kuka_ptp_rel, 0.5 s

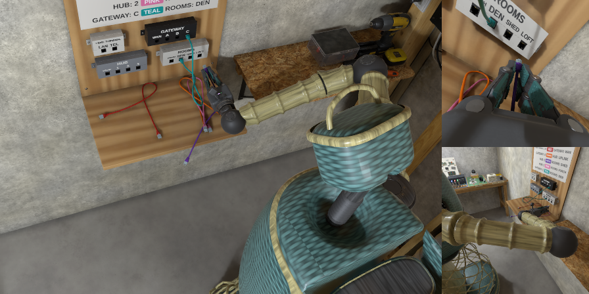R joints 84 40 66 116 -17 85 95, 826 -122 987, 100 -8 -3, -7 -95 30, 12. Torso joints 696. Base. Camera -175 522 2260, 45 -35 -82, -46 -88 12

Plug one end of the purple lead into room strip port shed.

PTP_REL {A1 12.36, A2 -6.97, A3 -15.22, A4 0.67, A5 2.41, A6 4.43, A7 -37.68}
GRIP(0.0)
